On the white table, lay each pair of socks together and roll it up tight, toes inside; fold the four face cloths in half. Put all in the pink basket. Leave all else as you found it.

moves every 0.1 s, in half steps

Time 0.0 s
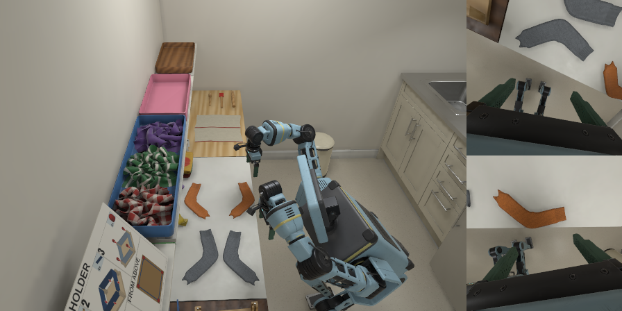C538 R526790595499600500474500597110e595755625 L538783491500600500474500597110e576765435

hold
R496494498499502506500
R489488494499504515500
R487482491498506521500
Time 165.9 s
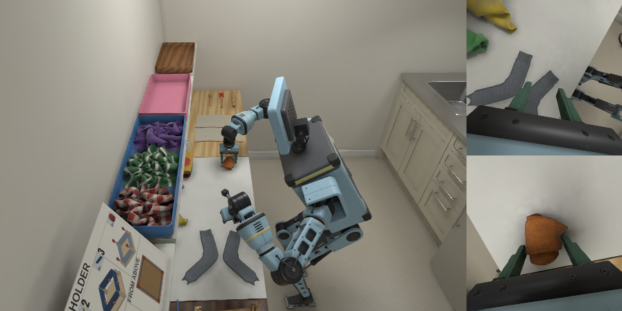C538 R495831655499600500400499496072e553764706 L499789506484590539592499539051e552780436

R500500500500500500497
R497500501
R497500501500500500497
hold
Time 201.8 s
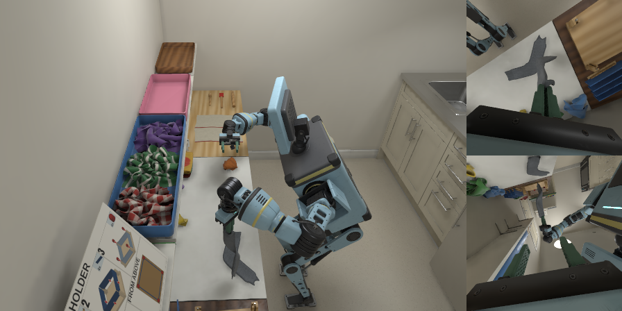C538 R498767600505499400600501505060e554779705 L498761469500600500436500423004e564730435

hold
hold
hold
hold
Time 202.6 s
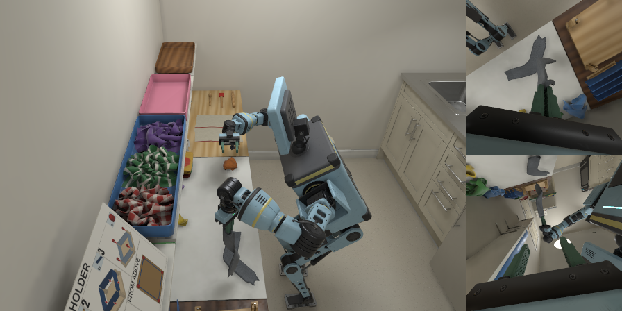C538 R498767600505499400600501505060e554779705 L498761468500600500436500423004e564730435

hold
hold
hold
hold
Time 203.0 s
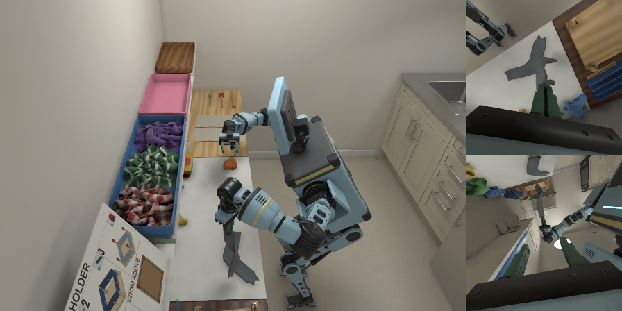C538 R498767600505499400600501505060e554779705 L498761468500600500436500423004e564730435

hold
hold
hold
hold
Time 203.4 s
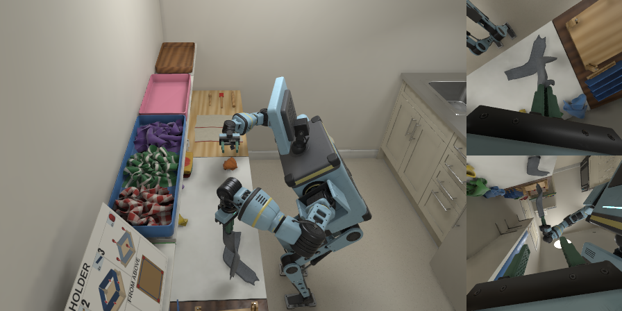C538 R498767600505499400600501505060e554779705 L498761468500600500436500423004e564730435

hold
hold
hold
hold
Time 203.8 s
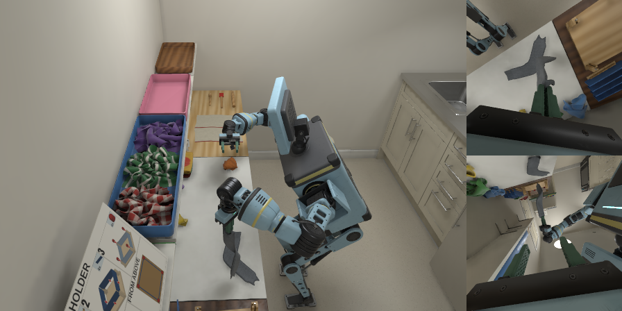C538 R498767600505499400600501505060e554779705 L498761468500600500436500423004e564730435

hold
hold
hold
hold
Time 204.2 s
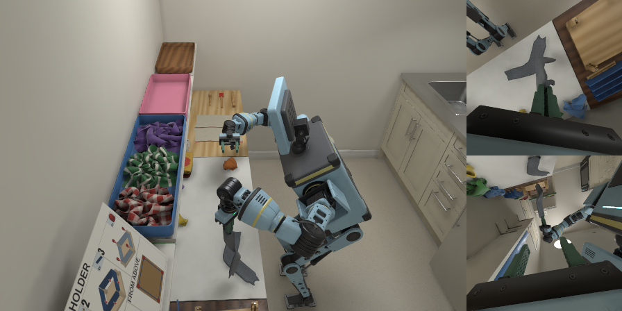C538 R498767600505499400600501505060e554779705 L498761468500600500436500423004e564730435

hold
hold
hold
hold
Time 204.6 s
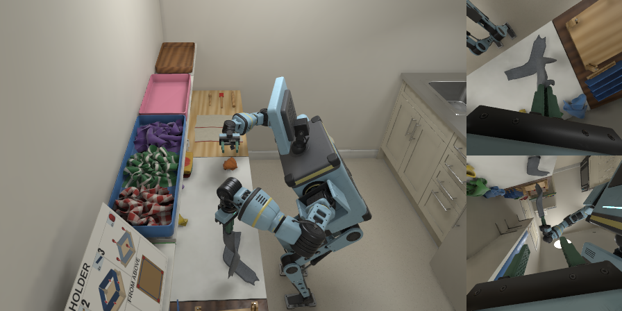C538 R498767600505499400600501505060e554779705 L498761468500600500436500423004e564730435

hold
hold
hold
hold
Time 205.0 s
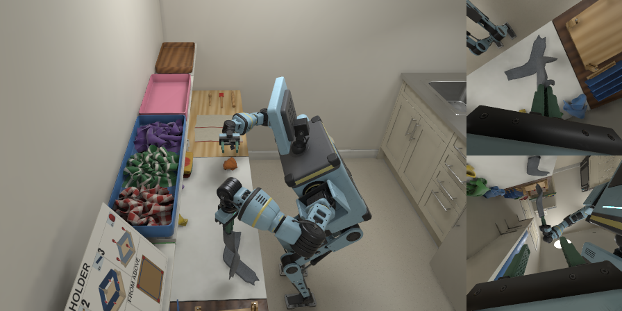C538 R498767600505499400600501505060e554779705 L498761468500600500436500423004e564730435

hold
hold
hold
hold
hold
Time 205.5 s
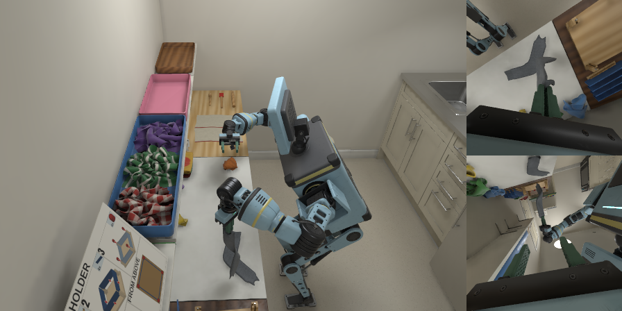C538 R498767600505499400600501505060e554779705 L498761468500600500436500423004e564730435

hold
hold
hold
hold
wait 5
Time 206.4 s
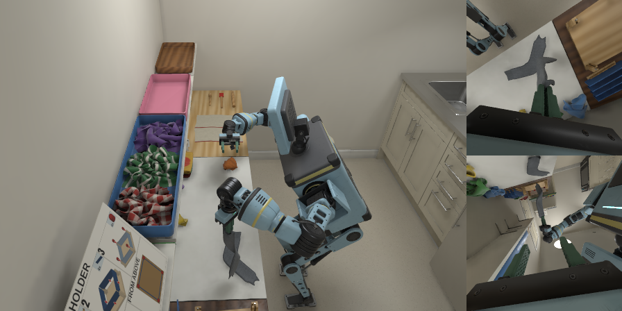C538 R498767600505499400600501505060e554779705 L498761468500600500436500423004e564730435

hold
hold
hold
hold
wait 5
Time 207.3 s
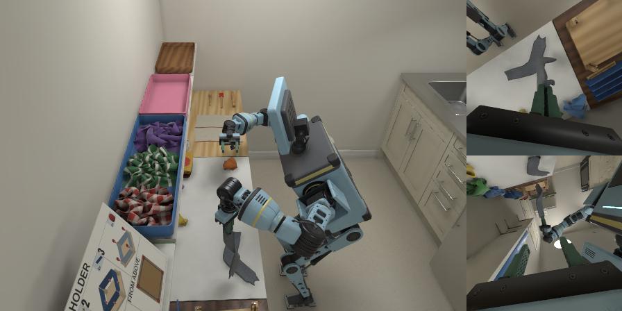C538 R498767600505499400600501505060e554779705 L498761468500600500436500423004e564730435

hold
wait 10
L499500502500534500500e488520496
L499500502502566501500e483534493
L500502500502578501500
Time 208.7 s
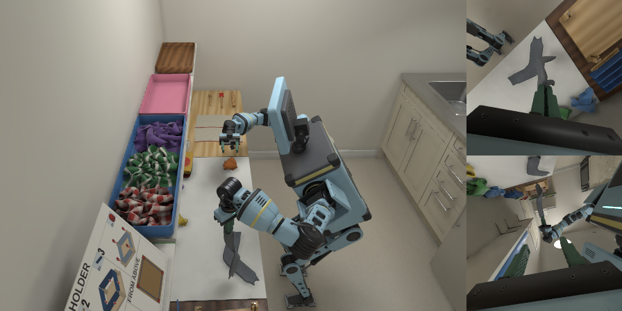C538 R498767600505499400600501505060e554779705 L498761469500600501419500441004e562733434

L501500498500578500500
L500498500500578500500
L500498500500580500500
L500500500500580500500e498504499
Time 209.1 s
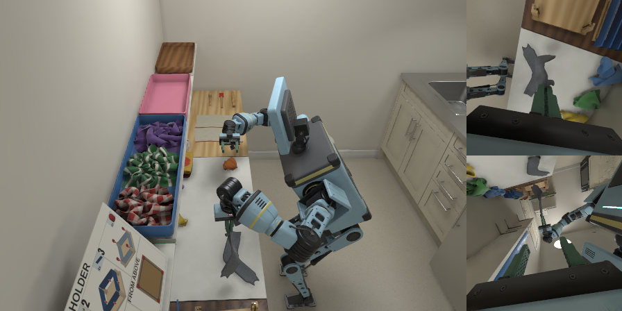C538 R498767600505499400600501505060e554779705 L498761468500600501400500496004e561736434

L500500500500578500500
L500500500500580500500
L500502500500580500500e497502501
L500500500500578500500
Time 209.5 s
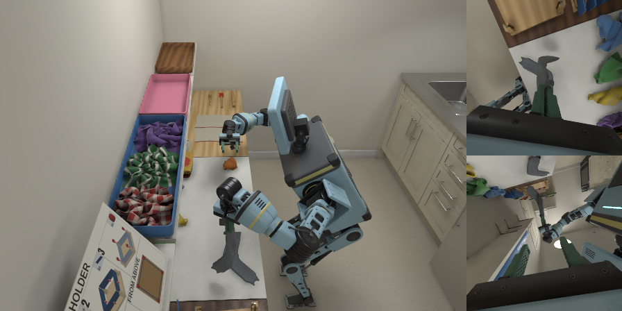C538 R498767600505500400600501505060e554779705 L498761468500600500415500553004e560737434

L500500500500580500500
L500500500500580500500
L500500500500578500500e497500501
L500500500500578500500
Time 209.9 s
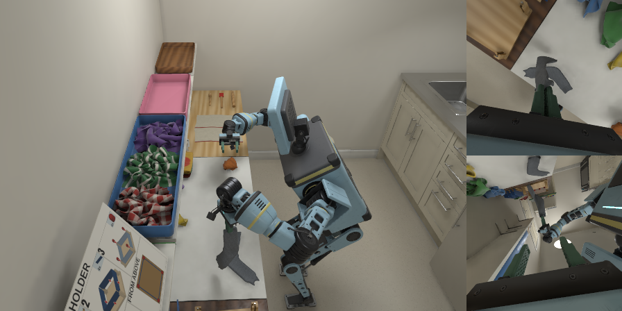C538 R498767600505500400600501505060e554779705 L498761468500600500459500591004e559738434

L500500500502580501500
L500500500500580500500
L500500500500578500500
L500500500500580500500e500500500
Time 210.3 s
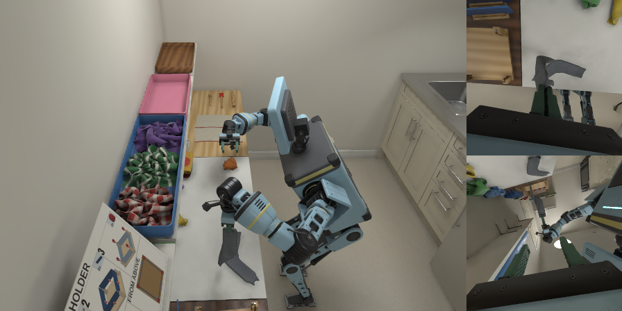C538 R498767600505500400600501505060e554779705 L498761468500600500518500598004e559739434

L500500500500580500500e504494500
L500498500500580500500
L500500500500580500500
L500500500502578501500e501502498
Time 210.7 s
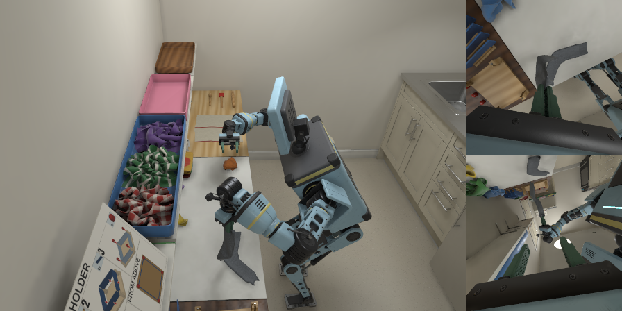C538 R498767600505499400600501505060e554779705 L498761468500600500570500571004e559739434

L500500500502578501500
L500500500499580502500
L500502500500580500500
L500500500500580500500
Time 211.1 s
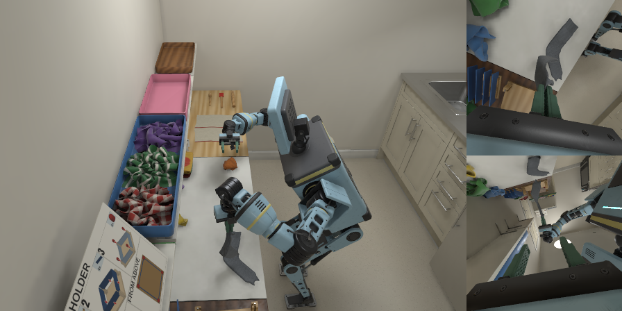C538 R498767600505499400600501505060e554779705 L498761468500600500598500519004e558741433

L500500500500578500500e500500500
L500500500500578500500
L500498500500578500500
L500500500500580500500
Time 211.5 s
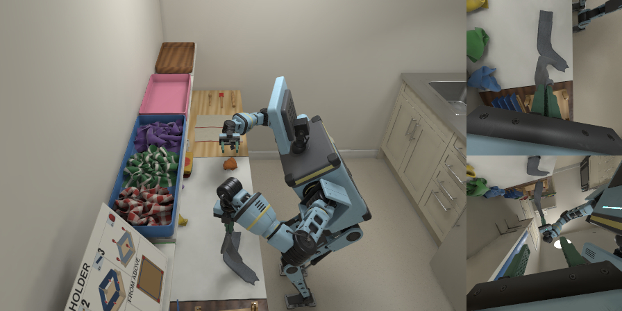C538 R498767600505499400600501505060e554779705 L498761468500600500595500468004e558741433

L499500502500580500500e500502500
L499500502502580501500
L500500500502580501500e503498499
L501500498499578502500
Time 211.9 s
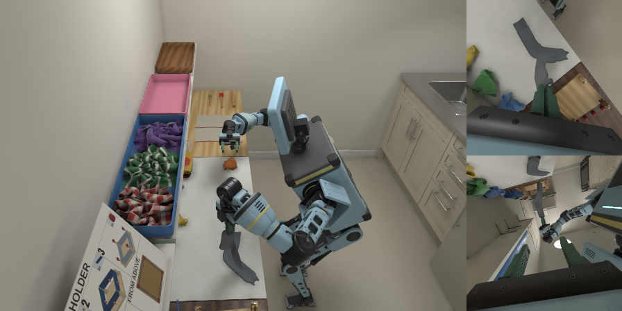C538 R498767600505499400600501505060e554779705 L498761468500600501554501416004e558742434

L500500500499574502500e503498499
L500500500500546500500
L500498500500516500500
L500500500
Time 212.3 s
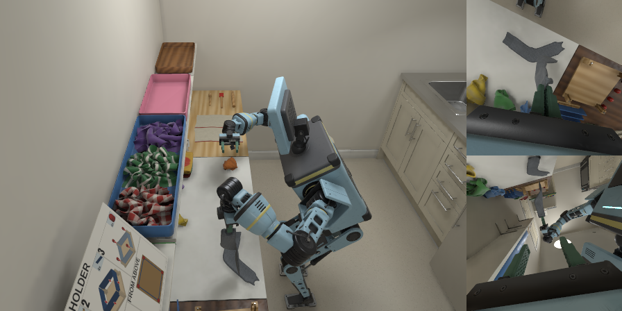C538 R498767600505499400600501505060e554779705 L498761468500600500521500402004e558741433

hold
hold
hold
hold
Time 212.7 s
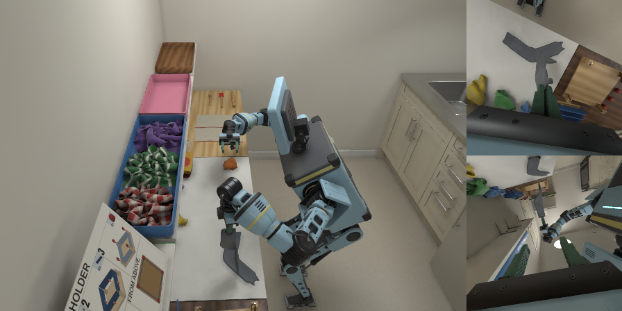C538 R498767600505499400600501505060e554779705 L498761468500600500522500402004e558741433

hold
hold
hold
hold
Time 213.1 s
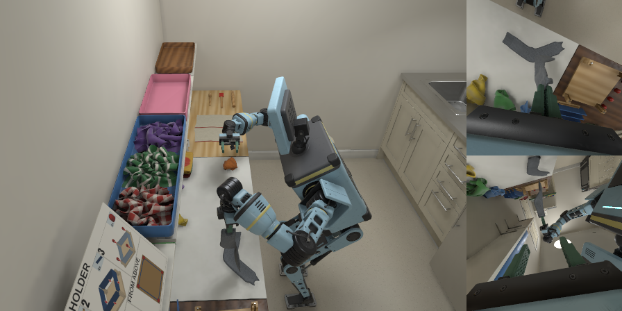C538 R498767600505499400600501505060e554779705 L498761468500600500522500402004e558741433

hold
hold
hold
hold
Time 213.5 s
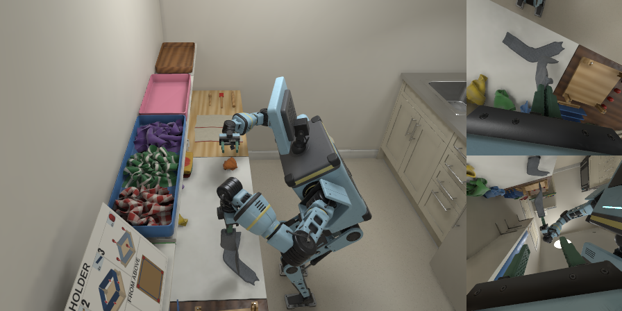C538 R498767600505499400600501505060e554779705 L498761468500600500522500402004e558741433

hold
hold
hold
hold
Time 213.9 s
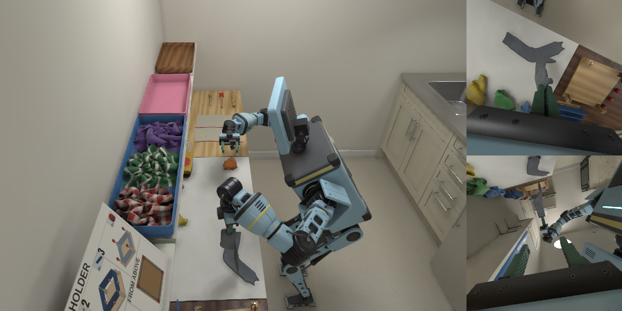C538 R498767600505499400600501505060e554779705 L498761468500600500522500402004e558741433

hold
hold
hold
hold
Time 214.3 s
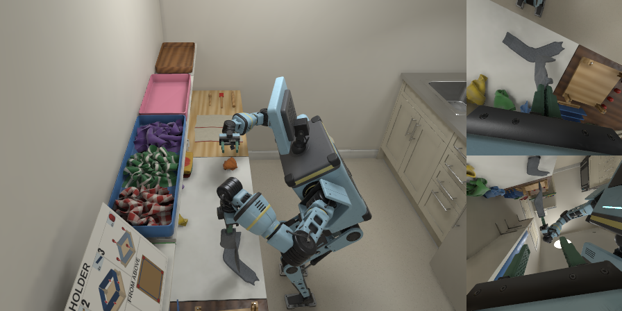C538 R498767600505499400600501505060e554779705 L498761468500600500522500402004e558741433

hold
hold
hold
hold
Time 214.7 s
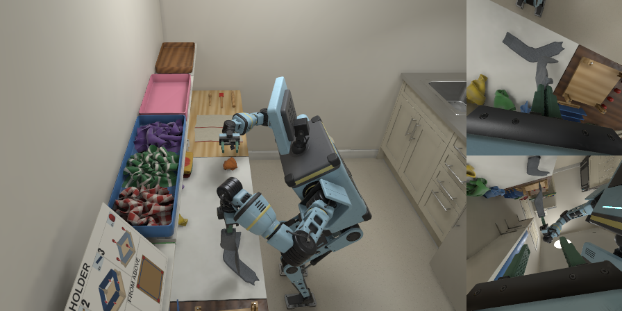C538 R498767600505499400600501505060e554779705 L498761468500600500522500402004e558741433

hold
hold
hold
hold
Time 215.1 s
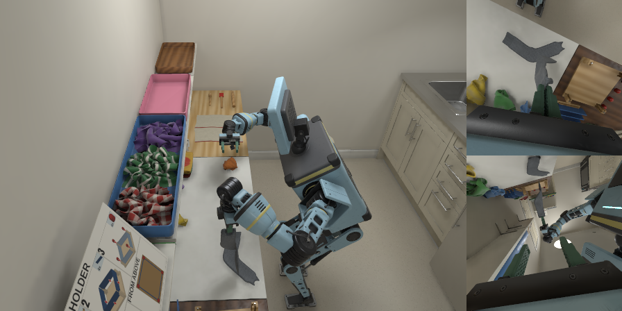C538 R498767600505499400600501505060e554779705 L498761468500600500522500402004e558741433

hold
hold
hold
hold
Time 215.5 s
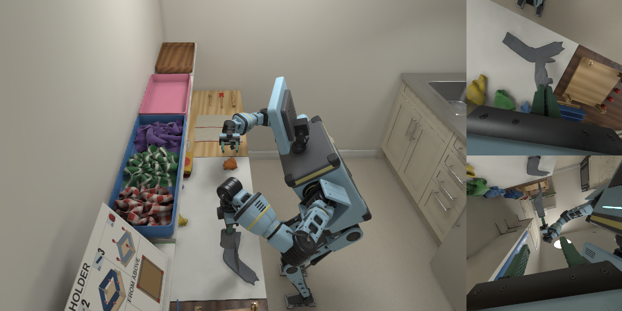C538 R498767600505499400600501505060e554779705 L498761468500600500522500402004e558741433

hold
hold
hold
hold
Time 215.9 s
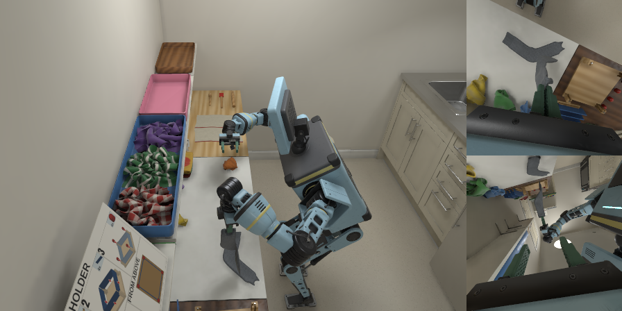C538 R498767600505499400600501505060e554779705 L498761468500600500522500402004e558741433

hold
hold
hold
hold
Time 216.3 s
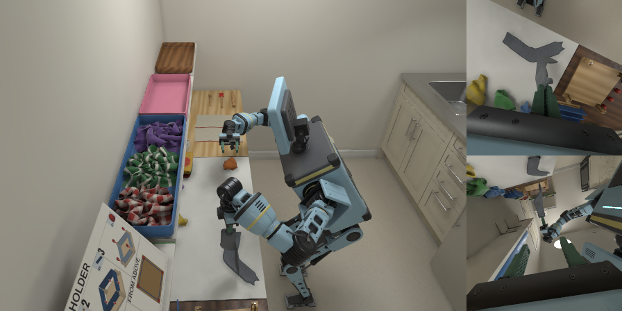C538 R498767600505499400600501505060e554779705 L498761468500600500522500402004e558741433

hold
hold
hold
hold
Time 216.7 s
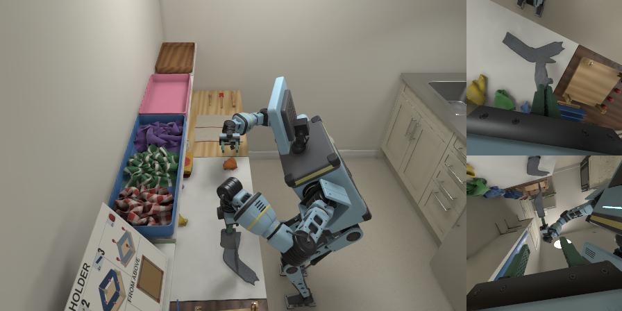C538 R498767600505499400600501505060e554779705 L498761468500600500522500402004e558741433

hold
hold
hold
hold
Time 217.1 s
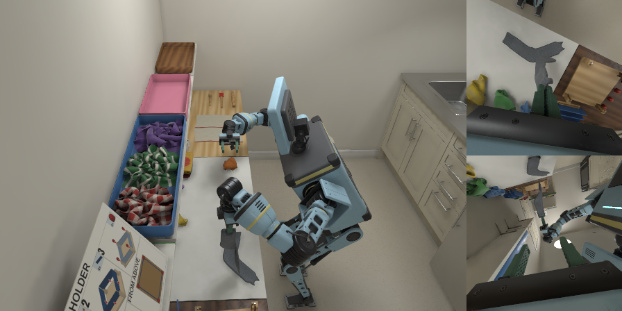C538 R498767600505499400600501505060e554779705 L498761468500600500522500402004e558741433

hold
hold
hold
hold
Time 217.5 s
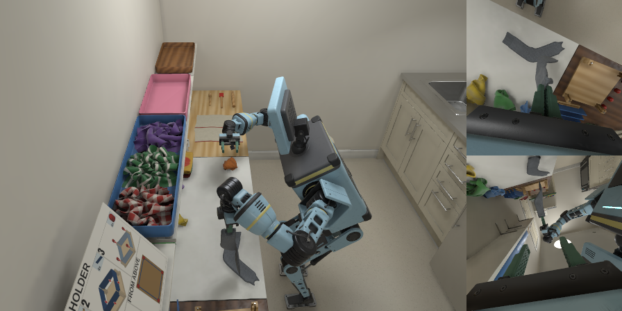C538 R498767600505499400600501505060e554779705 L498761468500600500522500402004e558741433

hold
hold
hold
hold
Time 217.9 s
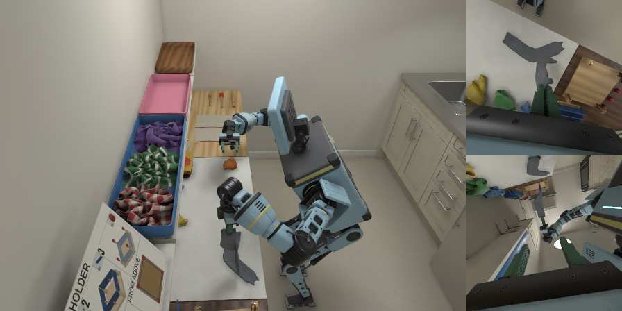C538 R498767600505499400600501505060e554779705 L498761468500600500522500402004e558741433

hold
hold
hold
hold
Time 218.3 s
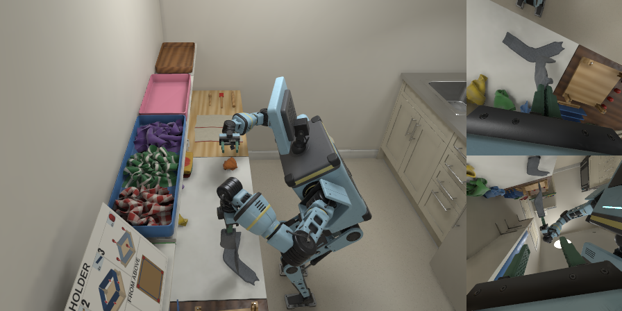C538 R498767600505499400600501505060e554779705 L498761468500600500522500402004e558741433

hold
hold
hold
hold
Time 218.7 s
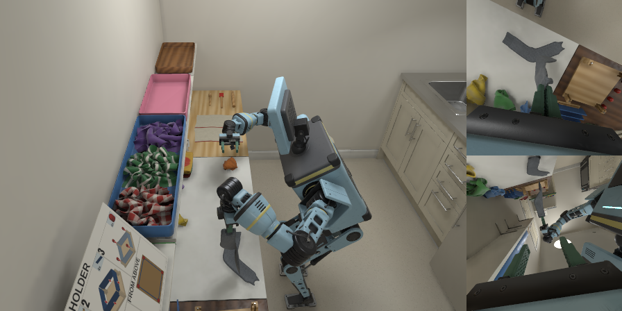C538 R498767600505499400600501505060e554779705 L498761468500600500522500402004e558741433

hold
hold
hold
hold
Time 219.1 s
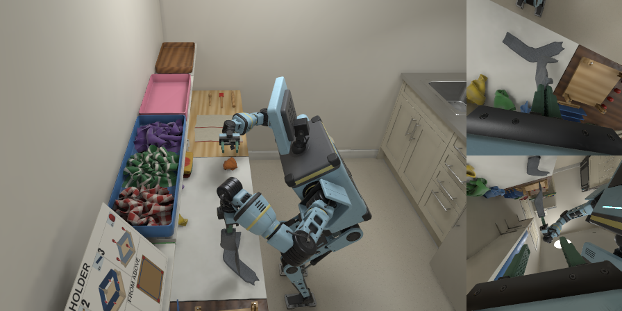C538 R498767600505499400600501505060e554779705 L498761468500600500522500402004e558741433

hold
hold
hold
hold
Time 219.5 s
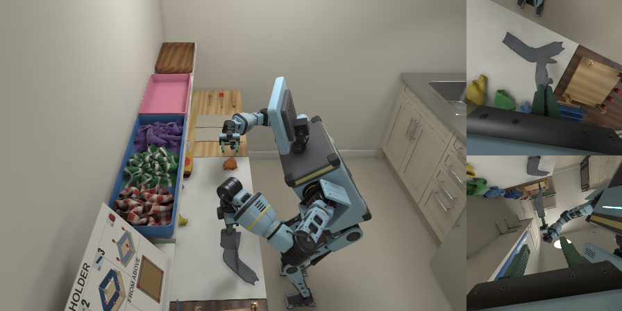C538 R498767600505499400600501505060e554779705 L498761468500600500522500402004e558741433

hold
hold
hold
hold
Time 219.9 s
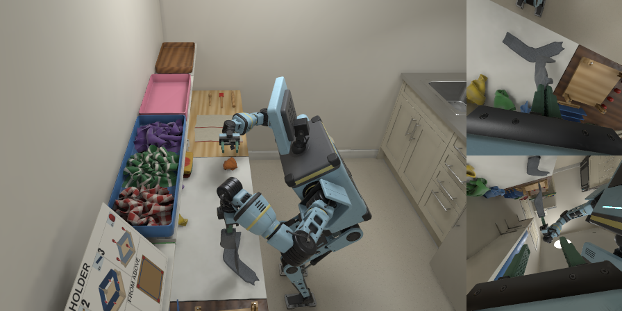C538 R498767600505499400600501505060e554779705 L498761468500600500522500402004e558741433

hold
hold
hold
hold
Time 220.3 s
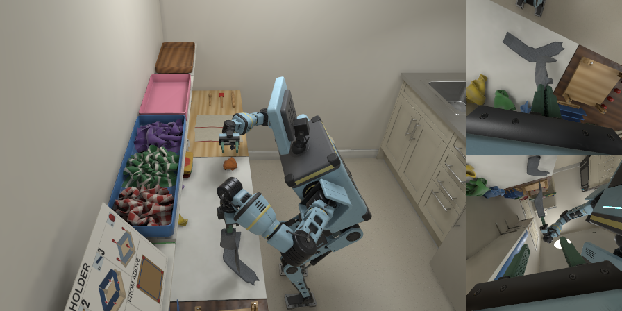C538 R498767600505499400600501505060e554779705 L498761468500600500522500402004e558741433

hold
hold
hold
hold
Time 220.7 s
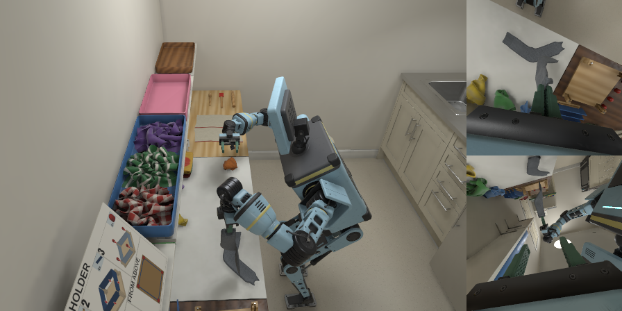C538 R498767600505499400600501505060e554779705 L498761468500600500522500402004e558741433

hold
hold
hold
hold
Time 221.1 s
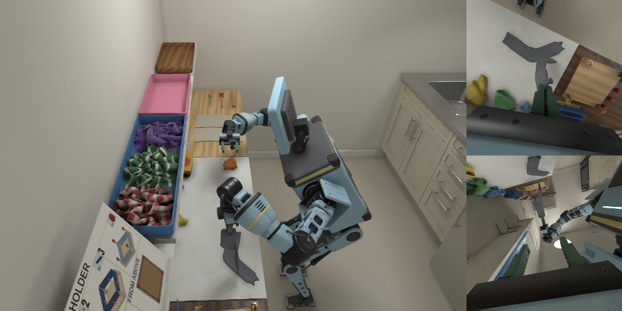C538 R498767600505499400600501505060e554779705 L498761468500600500522500402004e558741433

hold
hold
hold
hold
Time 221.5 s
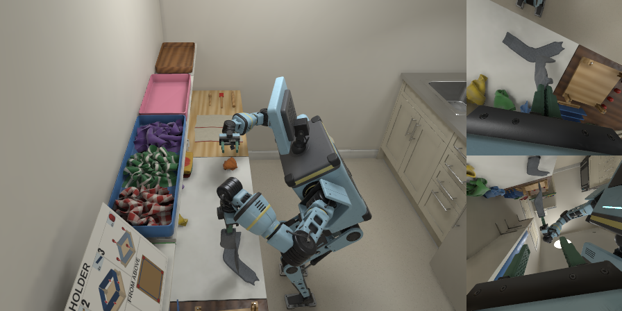C538 R498767600505499400600501505060e554779705 L498761468500600500522500402004e558741433

hold
hold
hold
hold
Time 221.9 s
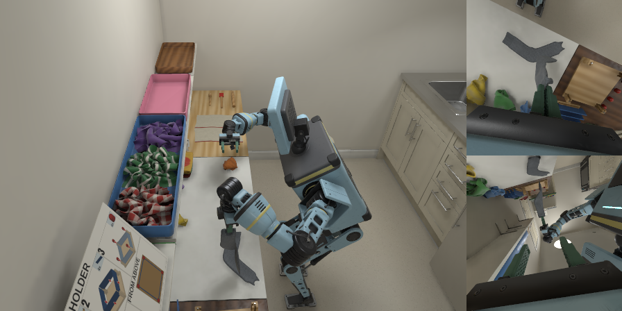C538 R498767600505499400600501505060e554779705 L498761468500600500522500402004e558741433

hold
hold
hold
hold
